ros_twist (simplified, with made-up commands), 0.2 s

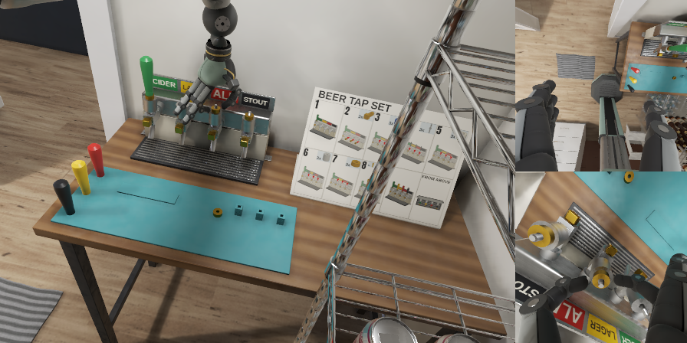R 648 -366 184, -1 0 -100, -70 71 0, 34, tips 0 -27 129, 23 99 133, 0 25 130, -23 99 133. L 537 144 543, 0 0 -100, 0 -100 0, 126, tips 0 76 145, 23 -74 147, 0 -74 147, -23 -74 147. Base. Camera -111 -552 671, 75 5 -66, 17 -98 12

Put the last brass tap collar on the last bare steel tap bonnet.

right_twist: {linear: {x: -0.002, y: 0.002, z: 0.017}, angular: {x: 0.00, y: 0.00, z: 0.00}}
right_gripper: {position: 0.034}
right_thumb: {thumb_x: 0.000, thumb_y: 0.000, thumb_z: 0.000}
right_index: {index_x: 0.000, index_y: 0.008, index_z: -0.010}
right_middle: {middle_x: 0.000, middle_y: 0.000, middle_z: 0.000}
right_ring: {ring_x: 0.000, ring_y: 0.006, ring_z: -0.007}
left_twist: {linear: {x: 0.000, y: 0.000, z: 0.000}, angular: {x: 0.00, y: 0.00, z: 0.00}}
left_gripper: {position: 0.126}
left_thumb: {thumb_x: 0.000, thumb_y: 0.000, thumb_z: 0.000}
left_index: {index_x: 0.000, index_y: 0.000, index_z: 0.000}
left_middle: {middle_x: 0.000, middle_y: 0.000, middle_z: 0.000}
left_ring: {ring_x: 0.000, ring_y: 0.000, ring_z: 0.000}
cmd_vel: {linear: {x: 0.000, y: 0.000}, angular: {z: 0.00}}
